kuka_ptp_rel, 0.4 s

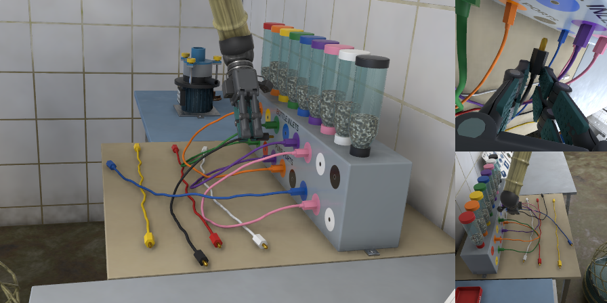R joints 111 5 24 86 -72 -65 67, 796 -195 139, -2 -58 -81, -8 -81 58, 17. Torso joints 808. Base. Camera 327 -1335 503, 32 89 -32, 94 -32 5

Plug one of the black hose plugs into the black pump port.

PTP_REL {A1 -5.32, A2 1.80, A3 -3.31, A4 -3.22, A5 -3.45, A6 4.03, A7 0.10}
GRIP(8.7)
